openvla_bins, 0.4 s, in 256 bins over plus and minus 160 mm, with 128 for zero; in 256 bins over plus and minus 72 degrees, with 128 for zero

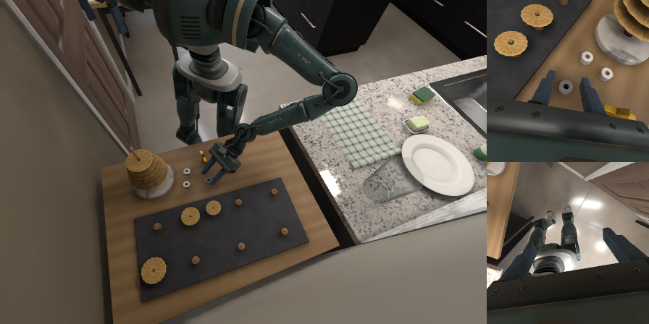R -409 -418 646, -7 48 88, -88 -45 18, 110. L -124 53 779, -63 71 30, -63 -70 35, 42. Base. Camera 758, 7 -48 -88

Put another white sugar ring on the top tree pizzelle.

128 128 128 128 128 128 255 127 134 140 128 129 128 49 128 128 128
